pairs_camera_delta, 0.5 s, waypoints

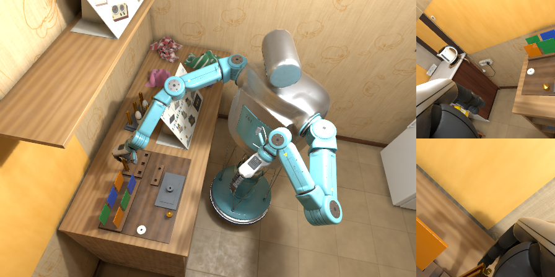R -419 111 1299, -6 58 81, -98 -19 6, 8, tips 15 29 125, 16 61 126, 6 43 74. L 135 152 987, -7 57 82, 77 -49 41, 96, tips 15 12 123, 21 -106 124, 4 -106 125. Base. Camera 1271, 7 -57 -82

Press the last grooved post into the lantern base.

R: position x=+0 y=+1 z=+1 grip=-8 thumb thumb_x=+1 thumb_y=+10 thumb_z=-2 index index_x=+1 index_y=-11 index_z=-2 middle middle_x=+0 middle_y=+0 middle_z=+0 | L: position x=+0 y=+0 z=+0 | base forward=+0 left=+0 turn_left=+0.0
